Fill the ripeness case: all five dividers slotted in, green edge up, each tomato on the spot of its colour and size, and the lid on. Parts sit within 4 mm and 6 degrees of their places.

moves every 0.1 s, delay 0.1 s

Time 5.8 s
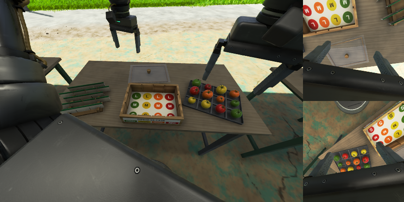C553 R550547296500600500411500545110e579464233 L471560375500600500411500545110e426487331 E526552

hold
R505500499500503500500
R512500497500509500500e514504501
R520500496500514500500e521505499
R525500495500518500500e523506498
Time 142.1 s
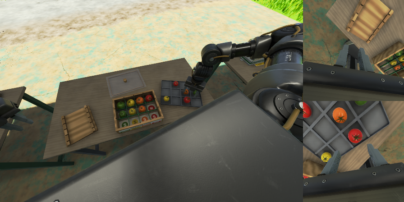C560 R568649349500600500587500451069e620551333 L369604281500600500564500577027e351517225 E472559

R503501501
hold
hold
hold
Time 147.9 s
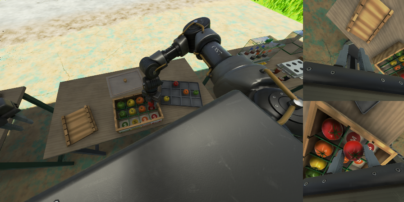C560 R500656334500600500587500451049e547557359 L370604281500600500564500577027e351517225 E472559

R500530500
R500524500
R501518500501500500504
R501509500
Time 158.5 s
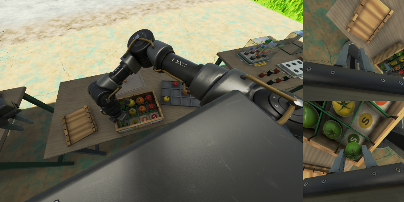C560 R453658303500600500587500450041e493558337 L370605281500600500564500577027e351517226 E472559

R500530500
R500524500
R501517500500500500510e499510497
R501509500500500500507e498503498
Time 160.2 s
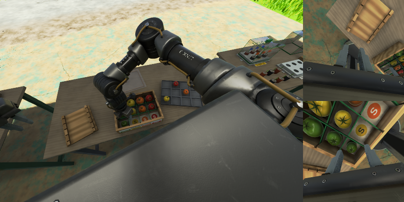C560 R463648309500600500587500450060e501552344 L370604281500600500564500577027e351517226 E472559

R549498533e551492527
R549500533e553496523
R548500533e555496520
R549501533e558497517
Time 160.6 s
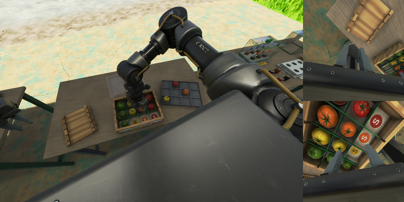C560 R485647324500600500587500451060e527548356 L370604281500600500564500577027e351517225 E472559

R550500533e559496513
R550500533e559494509
R549500533
R549501532
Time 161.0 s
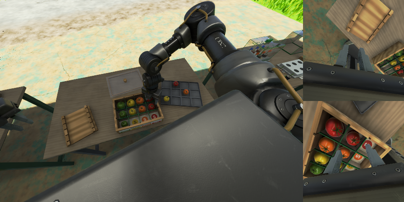C560 R502647335500600500587500451060e546547359 L370604281500600500564500577027e351517225 E472559

R548501532
R547502532
R543504529
R533505523
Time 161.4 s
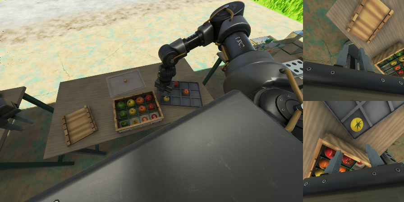C560 R524648349500600500587500451060e575546358 L370604281500600500564500577027e351517225 E472559

R522504514
R510502507
R503501502
hold
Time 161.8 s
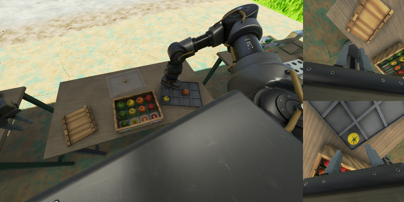C560 R530649353500600500587500451060e581547356 L370604281500600500564500577027e351517225 E472559

hold
hold
R500508500e497502501
R500518500e495509502
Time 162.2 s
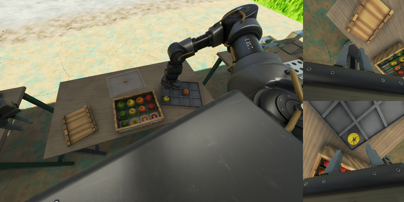C560 R530650353500600500587500450060e580547356 L370604281500600500564500577027e351517226 E472559

R500528500e495516502
R500533500
R501536500
R500533500e500529498
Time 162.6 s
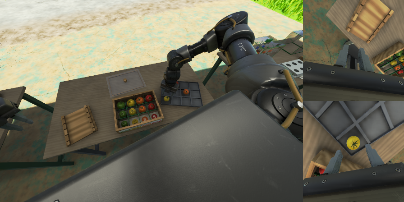C560 R530662353500600500587500450060e578555357 L370604281500600500564500577027e351517225 E472559

R500529500e501528497
R500522500
R500512500
R500504499
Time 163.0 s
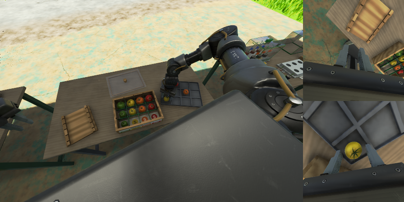C560 R530672353500600500587500451060e577563356 L370604281500600500564500577027e351517225 E472559

hold
R500500500500500500479
hold
R500499500
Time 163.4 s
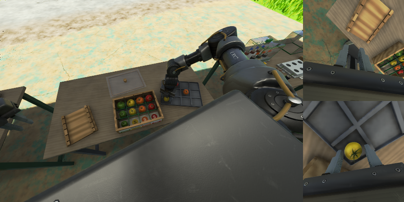C560 R530672353500600500587500451043e577564356 L370604281500600500564500577027e351517225 E472559

hold
hold
R500500500
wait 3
R500494500
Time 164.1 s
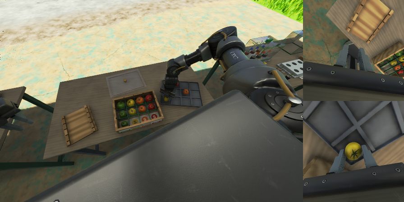C560 R530672353500600500587500451041e577564356 L370604281500600500564500577027e351517225 E472559

R500488500
R500479500
R499471499
R495460496
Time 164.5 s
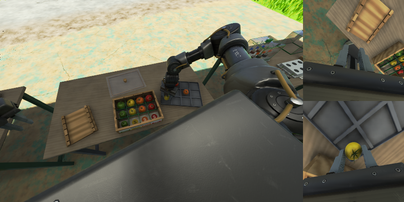C560 R530664353500600500587500451041e579559356 L370604281500600500564500577027e351517225 E472559

R490454491e498469503
R478458482
R466469473500500500500
R457482467
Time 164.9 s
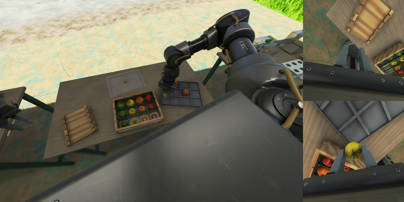C560 R523650348500600500587500450041e577551357 L369604281500600500564500577027e351517226 E472559

R455493465
R454499464e438501504
R454500463
R454500463
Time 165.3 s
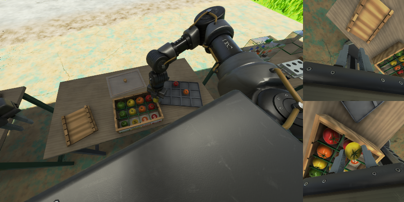C560 R505647334500600500587500450041e556550360 L370604281500600500564500577027e351517225 E472559

R454500463
R454501463
R454501464
R456503465e443505479
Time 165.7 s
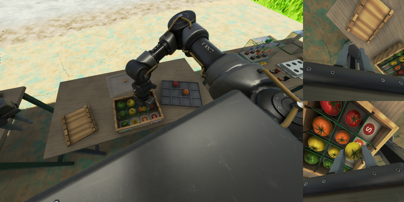C560 R484647318500600500587500450041e525552355 L370604281500600500564500577027e351517226 E472559

R459505468e448505477
R469505475
R480505484
R491502493
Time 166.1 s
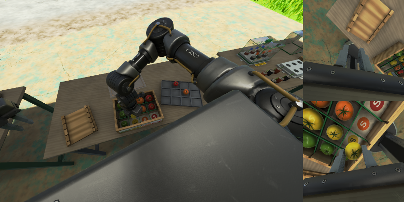C560 R472649309500600500587500450041e510554349 L370604281500600500564500577027e352517226 E472559

R498501498
hold
hold
R500500500500499500500
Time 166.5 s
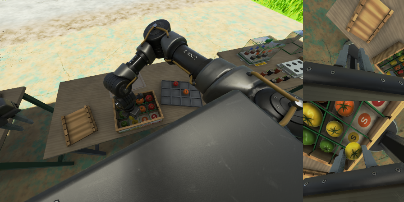C560 R470649307500600500587500450041e507555347 L370604281500600500564500577027e351517225 E472559

hold
hold
R500509500
R500518500
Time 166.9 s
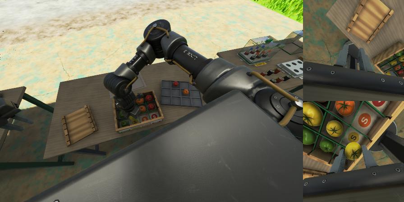C560 R470650307500600500587500451041e508556347 L370604281500600500564500577027e351517226 E472559

R500528500
R500532501
R501533500
R500530500
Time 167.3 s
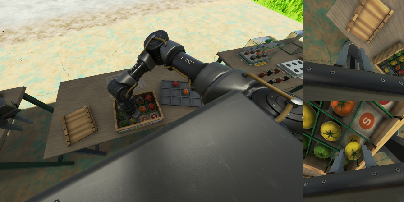C560 R470663307500600500587500451041e508566346 L370604281500600500564500577027e351517225 E472559

R500524500
R501517500500500500507
R501509500
hold
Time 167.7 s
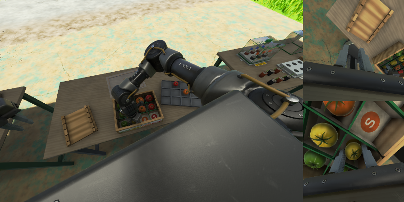C560 R470670307500600500587500451043e508572345 L370604281500600500564500577027e351517225 E472559

hold
R500500500
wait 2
R500492500
R500482500e498484503
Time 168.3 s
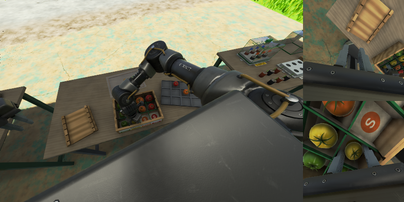C560 R470671307500600500587500451048e508572345 L370604281500600500564500577027e351517225 E472559

R500470500e497475504
R502462500e500470506
R510457506e510466511
R522459514500500500512e522464516
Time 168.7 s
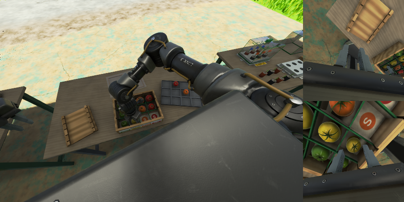C560 R470660307500600500587500451048e508563346 L370604281500600500564500577027e351517225 E472559

R536471522e538473521
R546484529
R551494531
R551498532
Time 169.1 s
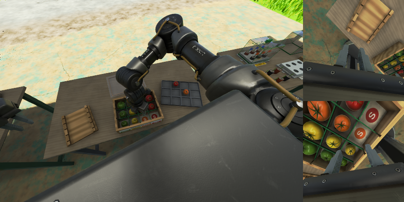C560 R483648315499600500587501451060e522552354 L370605281500600500564500577027e351517226 E472559

R552500532
R551501532
R551500532e566493505
R551500532
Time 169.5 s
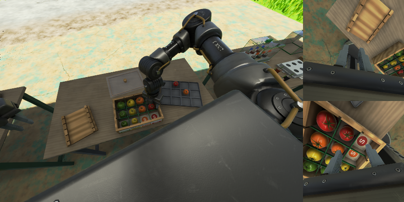C560 R504647328499600500587500451060e548551360 L370604281500600500564500577027e351517225 E472559

R551500532
R552500532
R552500532
R551500532e559497482
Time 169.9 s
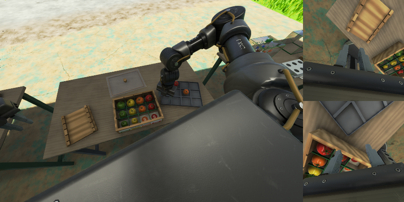C560 R525647341500600500587500451060e576549357 L370604281500600500564500577027e351517225 E472559

R551500532e552495480
R551500532
R551501532
R551502532
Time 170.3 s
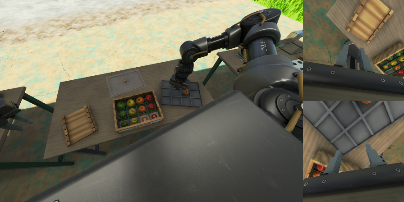C560 R545647354499600500587500451060e598548349 L370604281500600500564500577027e351517225 E472559

R550502531
R545503528
R534504522
R523504515
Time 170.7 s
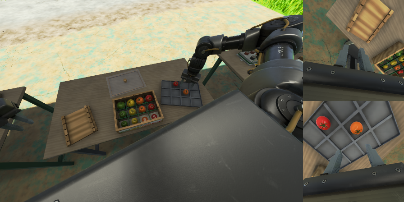C560 R565648366499600500587500451060e612549340 L370604281500600500564500577027e351517225 E472559

R511502507
hold
hold
hold
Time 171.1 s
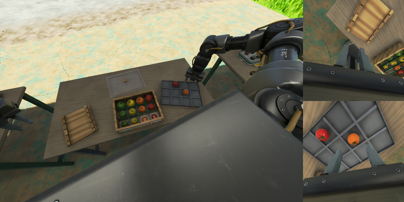C560 R572649370500600500587500451060e614550338 L370604281500600500564500577027e351517225 E472559

hold
R500509500e497500504
R499519500
R499528500e492515506
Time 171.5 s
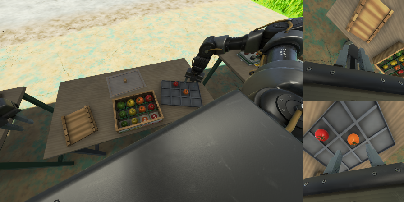C560 R572652370500600500587500451060e614549339 L370604281500600500564500577027e351517226 E472559

R499533499e492521505
R500535500e490520506
R500534500
R501529500
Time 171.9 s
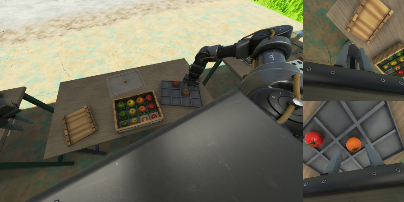C560 R571667370500600500587500451060e609558342 L370605281500600500564500577027e351517226 E472559

R500522499
R500511499
R500504499
hold
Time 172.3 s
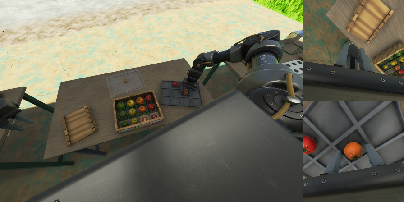C560 R571673369500600500587500451060e608561342 L370605281500600500564500577027e351517225 E472559

R500500500500500500479
hold
hold
hold
hold
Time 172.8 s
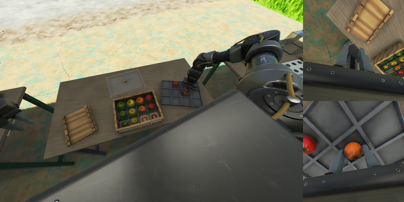C560 R571673369500600500587500451043e607561343 L370605281500600500564500577027e351517226 E472559

hold
hold
R500499500500500500497
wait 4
R500500500
hold
hold
R500494500
R500488500
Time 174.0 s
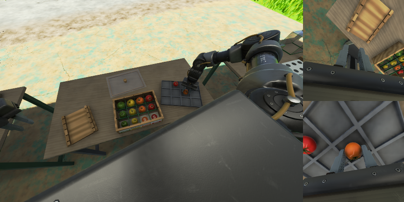C560 R571673369500600500587500451041e607561343 L370605281500600500564500577027e351517226 E472559

R500479500
R499471499
R495459496
R488453491
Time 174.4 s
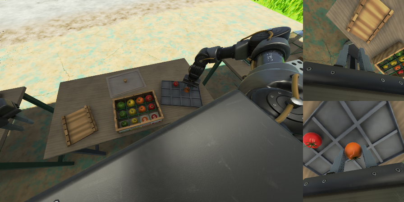C560 R571663369500600500587500451041e610557341 L370605281500600500564500577027e351517225 E472559

R476458483
R464469475e489487510
R455483469e477491517
R451494466e467497522
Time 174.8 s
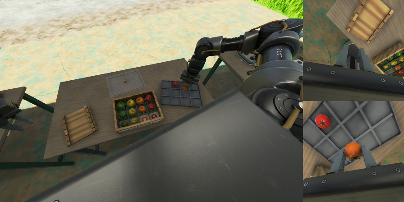C560 R560648362500600500587500451041e611551341 L370604281500600500564500577027e351517226 E472559

R449499465e460501524
R450501465e454502524
R451500465
R451500465
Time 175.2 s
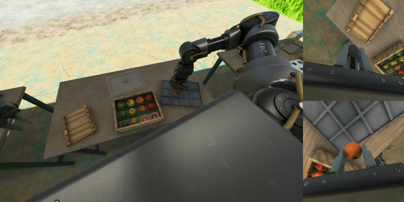C560 R540647348500600500587500451041e596550350 L370604281500600500564500577027e351517225 E472559

R450500465
R450500465
R451500465
R451500465e429502506
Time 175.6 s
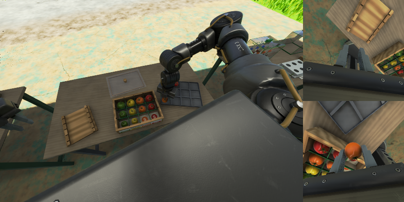C560 R517647333500600500587500451041e565553359 L370604281500600500564500577027e351517225 E472559

R451500466e427501500
R451501466e423492494
R453503467e429496489
R456504470e438499486
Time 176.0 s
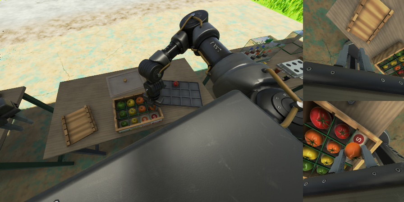C560 R500647321500600500587500451041e542552359 L370604281500600500564500577027e351517225 E472559

R467505476e456506487
R478504484
R491503492
R497501498
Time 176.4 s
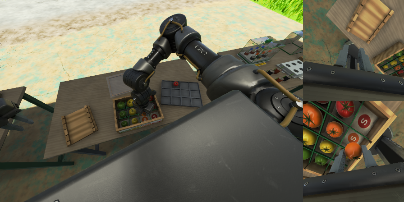C560 R488650312500600500587500451041e523553354 L370605281500600500564500577027e351517226 E472559

hold
hold
hold
R501508500
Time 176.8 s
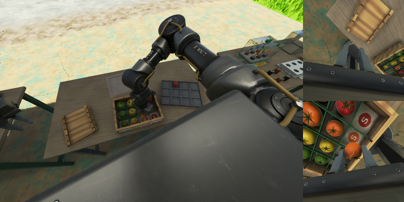C560 R487650312500600500587500451041e522554354 L370604281500600500564500577027e351517225 E472559

R501518500
R501528500
R500532501
R501533500
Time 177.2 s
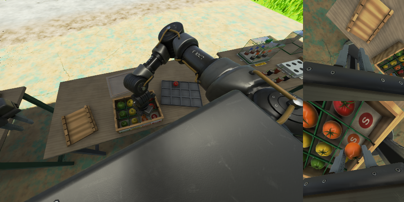C560 R487660312500600500587500451041e522562353 L370604281500600500564500577027e351517225 E472559

R501530500
R500524500
R500517500501500500507
R500509500
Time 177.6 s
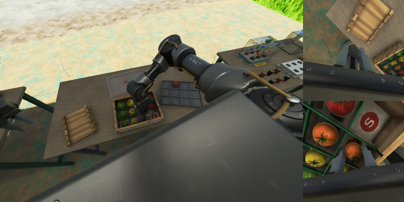C560 R487670312500600500587500451042e523571352 L370604281500600500564500577027e351517225 E472559

hold
R500500500
hold
hold
R500492500
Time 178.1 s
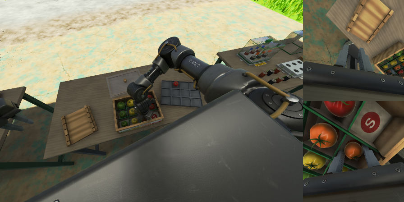C560 R488671312500600501587500451048e523572352 L370605281500600500564500577027e351517226 E472559

R500482500
R500471500e497474505
R502463501
R507457509
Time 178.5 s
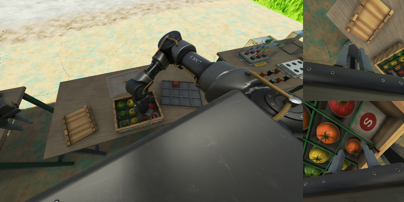C560 R488660312500600501587500451048e522563353 L370604281500600500564500577027e351517225 E472559

R515458518499500500512
R526470531
R533484540
R537495545e559487511
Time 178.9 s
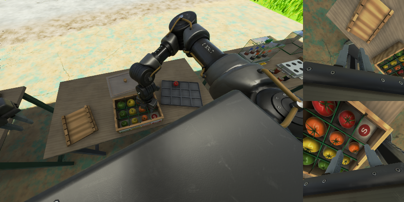C560 R497647323500600500587500451060e538551359 L370604281500600500564500577027e351517226 E472559

R538498546
R537499545
R537500545
R537500545
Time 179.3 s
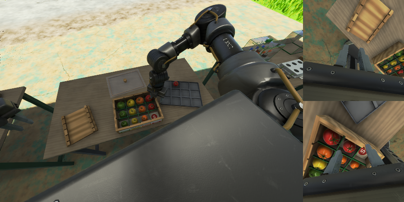C560 R510647339500600499587500451060e556548360 L370604281500600500564500577027e351517225 E472559

R537500545
R538500546e540496492
R537501545e534495492
R536500545e530496492
